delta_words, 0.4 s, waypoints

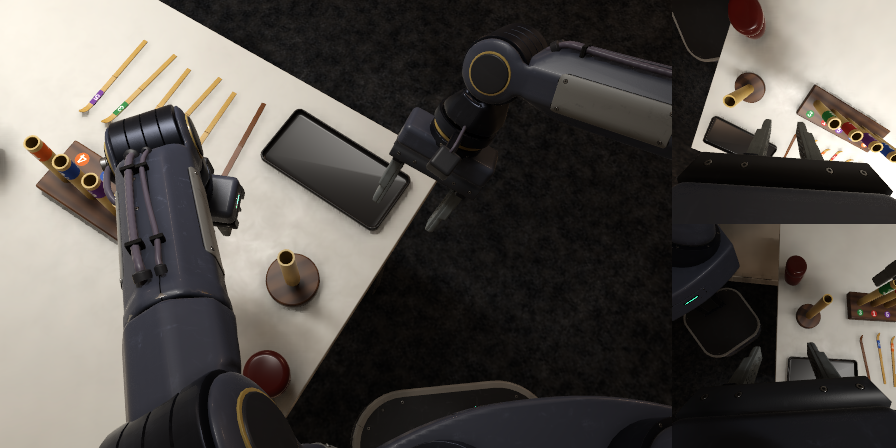R 89 693 264, -35 87 -35, -88 -18 45, 65. L -165 706 246, 1 100 3, -99 1 14, 35. Camera 901, 0 94 33, 100 0 0

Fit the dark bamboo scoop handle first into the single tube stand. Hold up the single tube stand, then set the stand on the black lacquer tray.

R left 58 down 23 near 15 tipnear 16 cw 18 tipleft 10 L left 11 down 42 away 82 tipaway 1 cw 8
